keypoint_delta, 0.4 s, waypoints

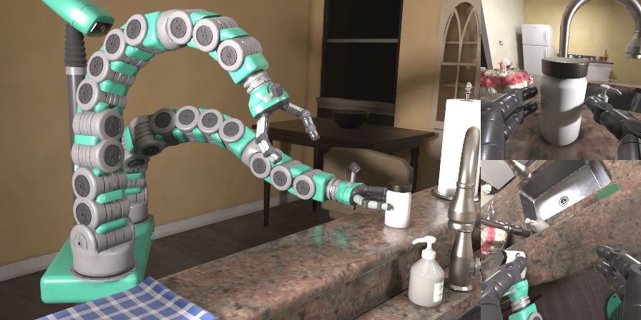R 123 207 1162, 52 82 -24, -82 39 -43, 90, tips 0 -54 145, 12 53 146, -12 53 147. L 393 376 1302, 79 4 -61, -61 -1 -79, 64, tips 0 42 145, 12 -39 147, -12 -39 147. Camera 430, 0 20 98, 100 -2 0

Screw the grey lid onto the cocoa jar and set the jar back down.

R500500500504498502496502498t500500500i500500500m500500500 L449483539478499470522500527t500517500i500481499m500481500
